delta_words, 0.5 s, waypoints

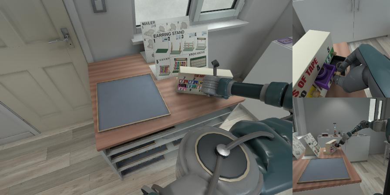R 388 502 513, 9 76 64, 99 0 -14, 0, tips 16 35 124, 16 55 126, 7 45 63, -10 42 56, -22 42 51. Base. Head -50 48. Camera 1421, 0 74 67, 100 0 0

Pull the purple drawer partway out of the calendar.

R left 1 near 13 tipaway 0t501526488i506472485m500500500r500501500l501499500 B500500500
